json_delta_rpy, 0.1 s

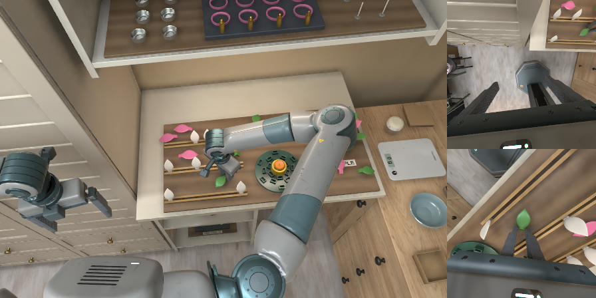R 502 -280 25, 5 -10 -99, 85 53 -1, 23. L 344 140 322, 0 0 -100, 0 -100 0, 128. Base. Camera -17 -174 1120, 50 -10 -86, -26 -97 -4

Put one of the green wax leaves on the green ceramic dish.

{"right": {"position": {"x": 0.3, "y": 0.9, "z": 4.0}}}
